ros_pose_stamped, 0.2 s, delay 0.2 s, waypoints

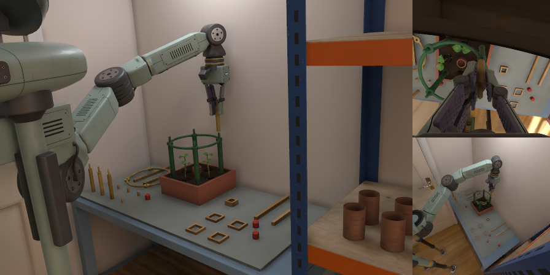R 829 -103 295, 0 1 -100, -4 -100 -1, 11. Base. Camera -314 -734 543, 83 50 -25, 50 -87 -7
pose: {position: {x: 0.8294, y: -0.1027, z: 0.2949}, orientation: {x: -1.000, y: 0.021, z: 0.000, w: 0.005}}
gripper: {position: 0.0115}
base: {forward: 0.0000, left: 0.0000, turn_left: 0.000}

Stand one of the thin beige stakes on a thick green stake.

pose: {position: {x: 0.8283, y: -0.1035, z: 0.2820}, orientation: {x: -1.000, y: 0.021, z: 0.002, w: 0.000}}
gripper: {position: 0.0090}
base: {forward: -0.0004, left: 0.0000, turn_left: 0.000}
